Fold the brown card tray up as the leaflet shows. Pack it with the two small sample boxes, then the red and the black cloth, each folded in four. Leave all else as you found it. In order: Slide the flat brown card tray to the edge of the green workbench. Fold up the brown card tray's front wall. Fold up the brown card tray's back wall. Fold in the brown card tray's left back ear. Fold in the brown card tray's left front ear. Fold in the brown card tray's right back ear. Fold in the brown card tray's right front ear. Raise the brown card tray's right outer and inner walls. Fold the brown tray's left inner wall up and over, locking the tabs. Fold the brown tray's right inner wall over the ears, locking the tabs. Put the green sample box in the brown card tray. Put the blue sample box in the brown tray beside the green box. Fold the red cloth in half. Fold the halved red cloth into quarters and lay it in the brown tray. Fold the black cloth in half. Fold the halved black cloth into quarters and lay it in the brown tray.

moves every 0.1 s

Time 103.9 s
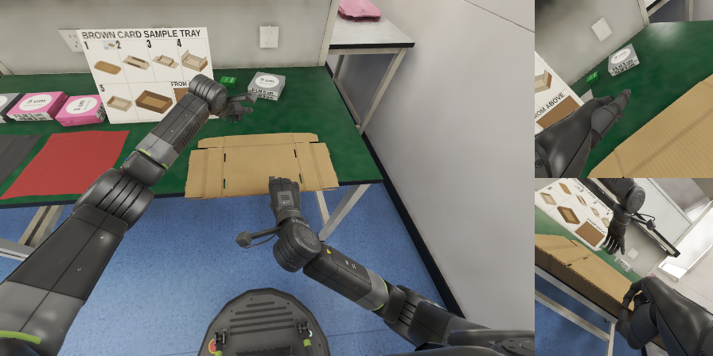C554 R509624327495586551491448585000t519540605i520554607m506545563r490543556l478542551e582625252 L477617388512599498495499400000t565404580i523420605m505416612r487422606l468432591e433582296 E494546

R500502497504500500500 L502509504501506493500
R500501498504500501500 L502510501501505495500
R500501498503500501500 L502511500500505496500
R500501498503500500500 L502513499500505496500
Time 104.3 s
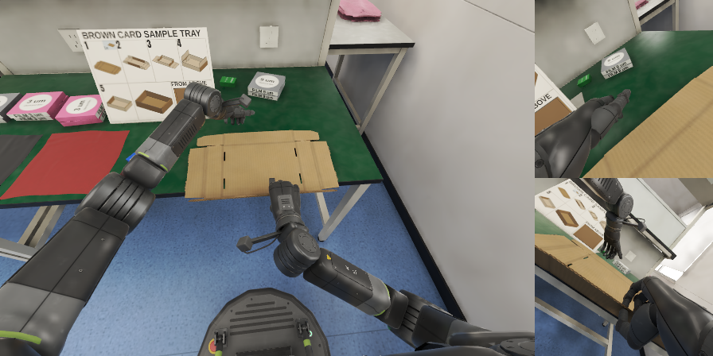C554 R509625326494583556491444582000t519540605i520554607m506545563r490543556l478542551e583625250 L478621390519598498488500401000t565404580i523420605m505416612r487422606l468432591e433584296 E494546

R500501498503500500500 L502514499500505496500
R500501498504500500500 L501515498500504497500
R500501498504500501500 L500513498500503497500
R500501499503500500500 L500509498500502498500
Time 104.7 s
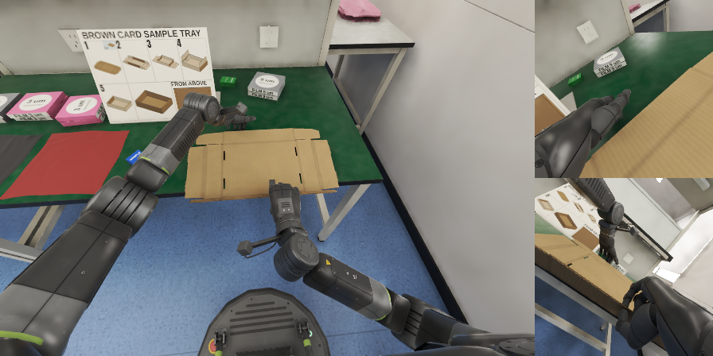C554 R509625326494580560492440580000t519540605i520554607m506545563r490543556l478542551e584625248 L479627389524597496482500402000t565404580i523420605m505416612r487422606l468432591e434586295 E494546

R500501499502500500500 L500505498
hold
hold
hold
